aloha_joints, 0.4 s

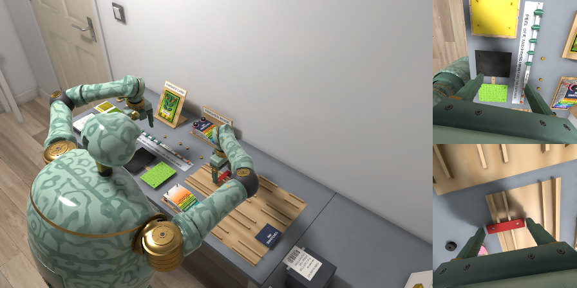R joints 104 9 -100 68 -116 98 -61, 592 -34 25, -1 -1 -100, -100 0 1, 88. L joints 108 64 -78 116 144 -129 0, 463 306 161, 1 0 -100, 99 -16 1, 88. Torso joints 211. Base. Camera -183 -674 1096, 56 49 -67, 66 -75 0
[1.883, 1.122, -1.369, 2.023, 2.511, -2.247, -0.004, 0.80, 1.812, 0.151, -1.746, 1.183, -2.028, 1.702, -1.062, 0.80, 0.211, 0.000, 0.000, 0.000]

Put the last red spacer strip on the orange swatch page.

[1.883, 1.122, -1.369, 2.022, 2.511, -2.247, -0.004, 0.80, 1.805, 0.151, -1.747, 1.185, -2.032, 1.693, -1.055, 0.80, 0.211, 0.000, 0.000, 0.000]
